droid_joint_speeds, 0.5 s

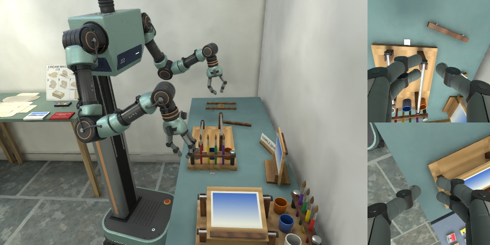R joints 7 25 116 27 -108 18, 464 -323 240, 23 2 -97, 97 -12 22, 21, tips 0 -20 145, 12 19 146, -12 18 146. L joints 8 24 113 28 -108 -153, 465 316 231, 20 -4 -98, 94 28 18, 20, tips 0 19 145, 12 -18 147, -12 -18 146. Torso joints 865. Base. Camera 722 -1010 767, -30 82 -48, 95 31 -6

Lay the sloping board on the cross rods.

[-0.06, 0.07, 0.08, 0.07, 0.02, 0.06, 0.82, 0.000, 0.000, 0.000, 0.000, 0.000, 0.000, 0.000, 0.000, 0.000, -0.05, 0.03, 0.09, 0.03, -0.01, 0.05, 0.84, 0.000, 0.000, 0.000, 0.000, 0.000, 0.000, 0.000, 0.000, 0.000, 0.000, 0.222, 0.045, 0.337]
